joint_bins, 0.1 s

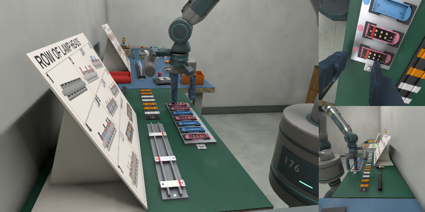R joints 43 29 111 -12 38 72, 382 -377 31, -5 -13 -99, 96 -27 -1, 49. Torso joints 76. Base. Camera 783 357 310, -39 -85 -35, -91 40 2

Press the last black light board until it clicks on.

128 129 128 128 127 128 138 128 128 128 128
